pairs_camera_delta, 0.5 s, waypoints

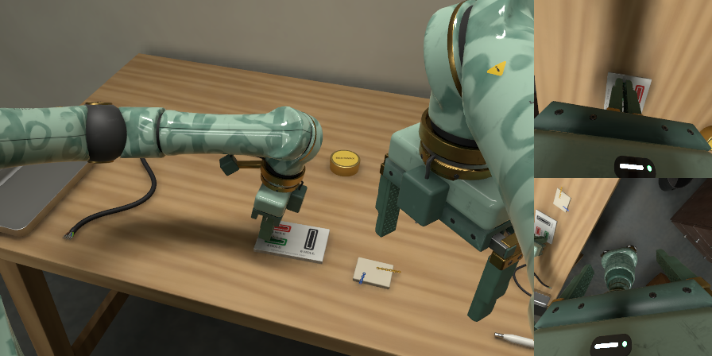R 152 77 508, 0 78 63, 53 53 -66, 110. L -1 91 947, -18 73 66, 29 -60 75, 4. Camera 692, 0 -78 -63

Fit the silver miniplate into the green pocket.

L: position x=+2 y=+5 z=+4 grip=+2
